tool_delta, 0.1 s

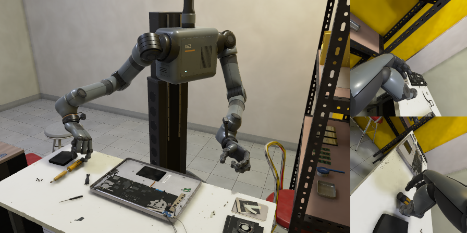R -372 551 916, -14 92 -37, 84 -9 -54, 25, tips 17 17 124, 26 74 124, 6 44 75, -13 40 66. L 196 501 794, -56 4 -83, -83 -9 55, 40, tips 16 -18 123, 26 -75 124, 6 -75 124, -13 -40 67. Camera 582, 0 38 92, 100 -1 0

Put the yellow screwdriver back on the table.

R499500478500500500499t500501500i500500500m500500500r500500500 L500500500500500500501t500500500i500500500m500501500r500500499
